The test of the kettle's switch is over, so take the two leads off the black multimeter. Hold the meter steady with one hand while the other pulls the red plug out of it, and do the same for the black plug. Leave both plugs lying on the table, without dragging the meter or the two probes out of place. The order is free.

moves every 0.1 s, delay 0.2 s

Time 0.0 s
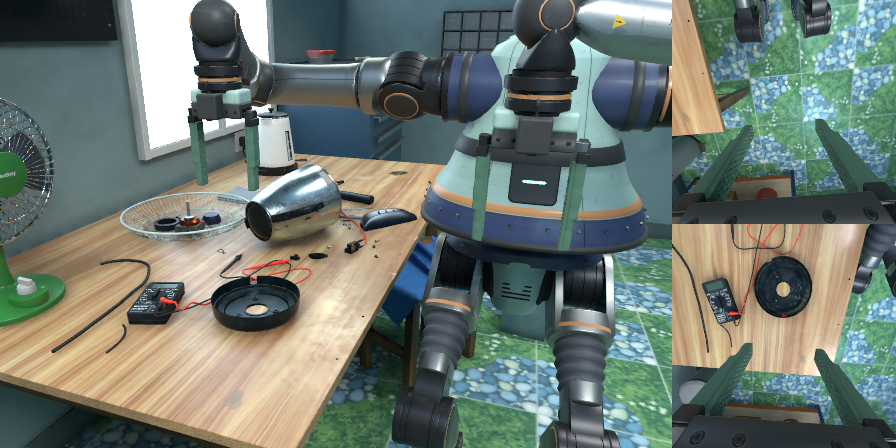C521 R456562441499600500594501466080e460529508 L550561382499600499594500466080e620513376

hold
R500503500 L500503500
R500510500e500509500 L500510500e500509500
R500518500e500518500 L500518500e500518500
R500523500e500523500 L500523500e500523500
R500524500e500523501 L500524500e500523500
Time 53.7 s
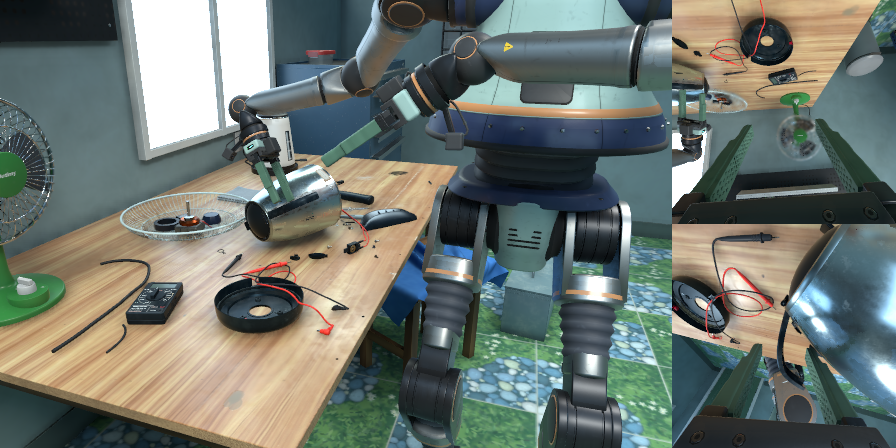C521 R467596529541583461539522589056e512528545 L497549438422559522473500404080e603510386

R501500499
hold
R501500499
hold
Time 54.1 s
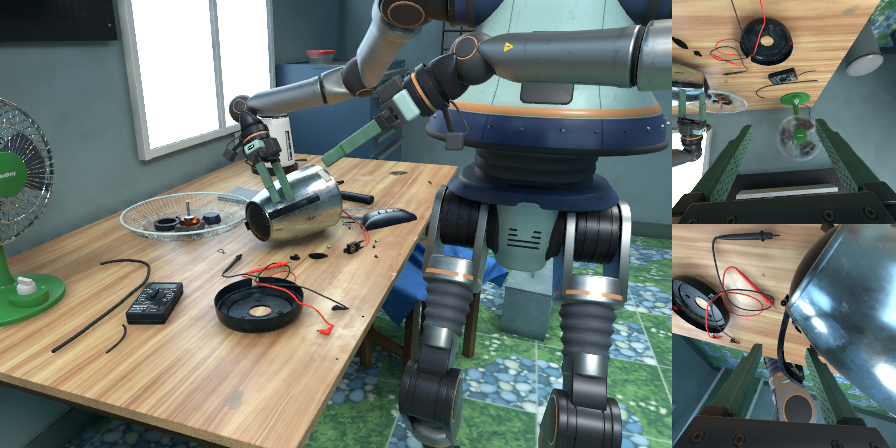C521 R468596528541583461539522589056e513528545 L497549438422559522473500404080e603510386

R501500499
hold
R501500499
hold
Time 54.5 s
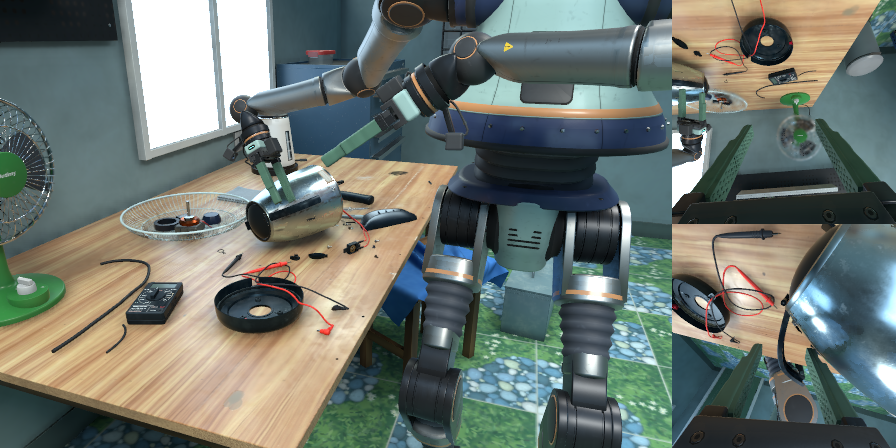C521 R468596528541583461539522589056e513529546 L497549438422559522473500404080e603510386

hold
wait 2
R501500500
R501500499
hold
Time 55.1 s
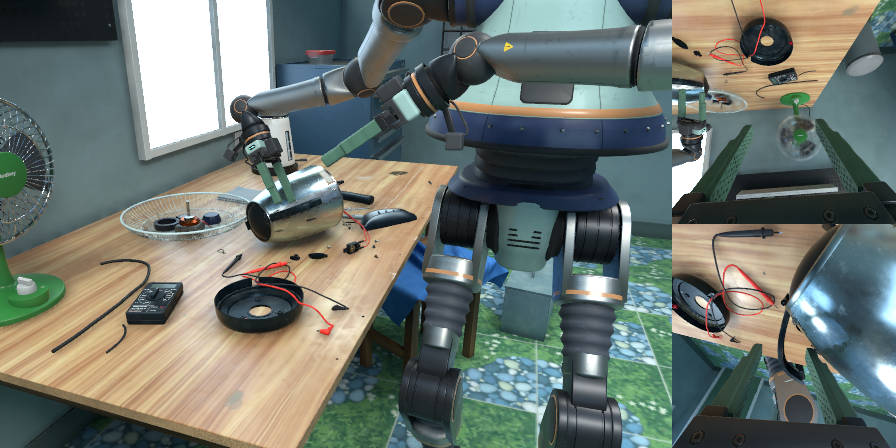C521 R468596528541583461539522589056e513529546 L497549438422559522473500404080e603510386

hold
R501500500
R501500499
hold
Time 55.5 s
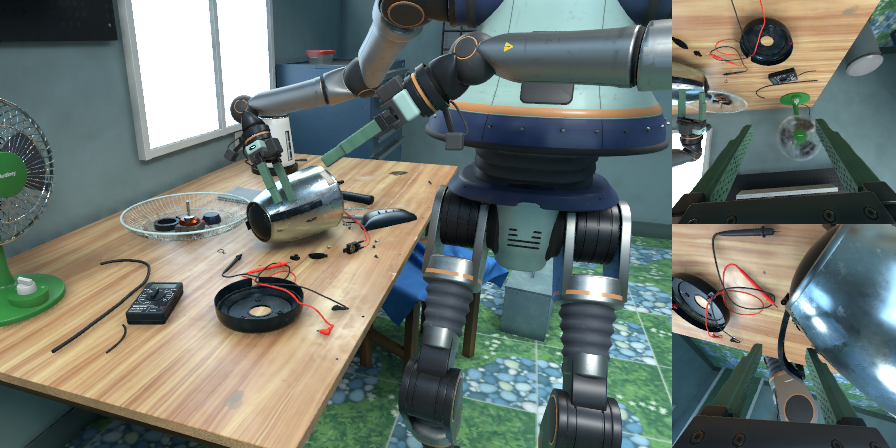C521 R469596527541583461539522589056e514529546 L497549438422559522473500404080e603510386

hold
R500500500
R501500499
hold
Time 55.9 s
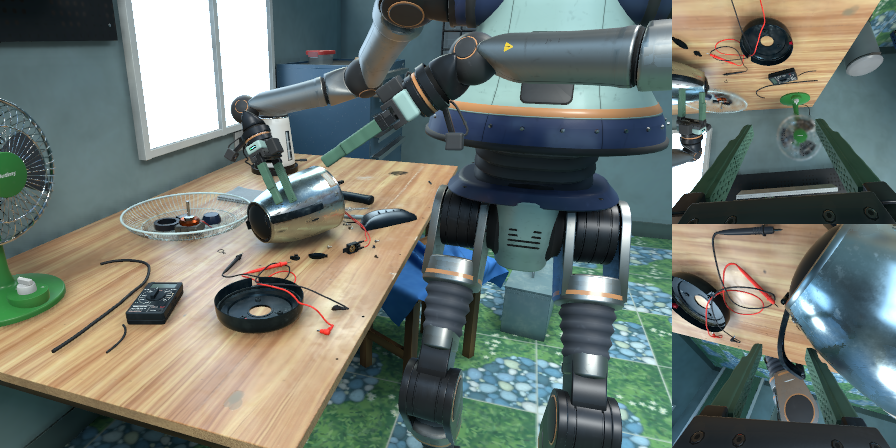C521 R469596527541583461539522589056e514529546 L497549438422559522473500404080e603510386

hold
hold
R501500499
hold
hold
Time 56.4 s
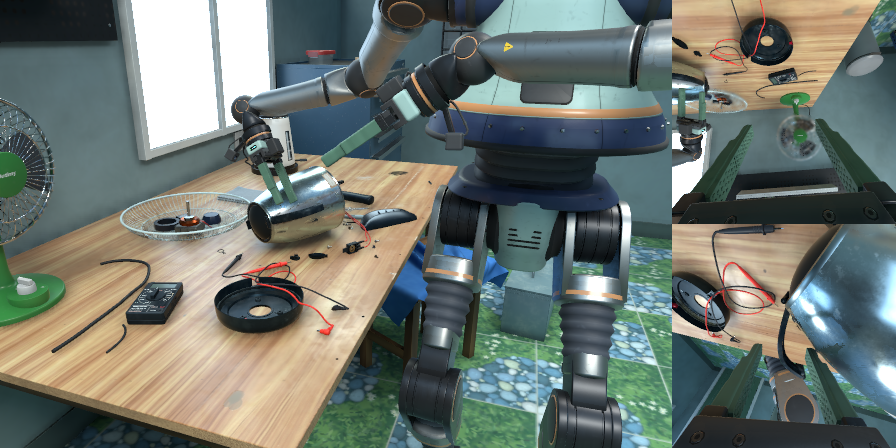C521 R469596527541583461539522589056e514529546 L497549438422559522473500404080e603510386

hold
R501500499
hold
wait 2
R501500499
